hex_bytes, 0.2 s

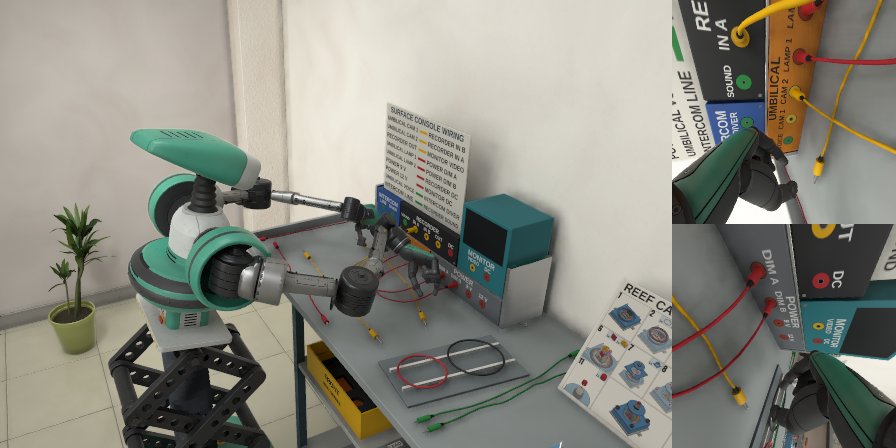R 255 866 1377, 9 68 -73, 99 0 12, 13, tips 15 27 125, 15 67 126, 7 43 74, -10 40 65, -21 39 59. L 97 875 1797, -25 68 68, -94 1 -35, 13, tips 15 -27 125, 15 -67 125, 6 -44 74, -10 -41 66, -22 -39 60. Base. Camera 948, 0 43 90, 100 0 0

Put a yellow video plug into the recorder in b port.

8287AD8388327FA83BDD48008008008008008008008008008008008008008008007ED7FE8106F5804708DE7800800800800800800800800800800800800800800800800800800
